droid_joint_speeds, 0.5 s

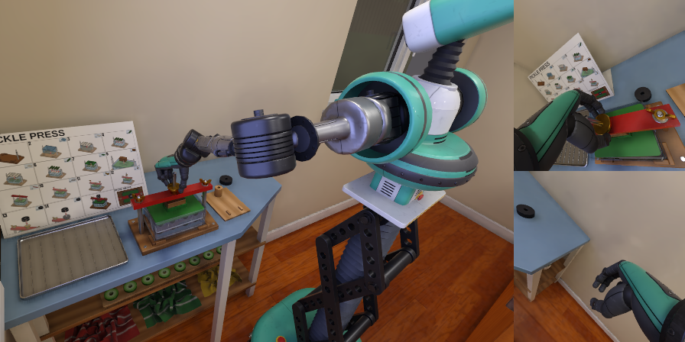R joints 81 65 -112 115 -145 43 -113, 446 -217 154, -1 0 -100, 98 18 0, 18, tips 15 30 125, 24 63 125, 6 63 126, -10 40 66, -21 39 60. L joints 61 91 -88 106 48 -36 54, 431 469 177, 1 1 -100, -97 -25 -1, 38, tips 15 -18 124, 24 -70 126, 6 -72 125, -10 -43 56, -22 -41 51. Torso joints 424. Base. Camera -253 808 718, 60 -61 -52, -63 -76 15

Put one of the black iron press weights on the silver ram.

[0.00, 0.00, 0.00, 0.00, 0.00, 0.00, 0.00, 0.81, 0.000, 0.000, 0.000, 0.000, 0.000, 0.000, 0.000, 0.000, 0.000, 0.000, 0.000, 0.000, 0.000, 0.000, 0.000, 0.00, 0.00, 0.00, 0.00, 0.00, 0.00, 0.00, 0.50, 0.000, 0.008, 0.000, 0.000, -0.015, 0.000, 0.000, -0.010, 0.000, 0.000, 0.003, 0.009, -0.001, 0.000, 0.004, 0.000, 0.000, 0.000, 0.000]
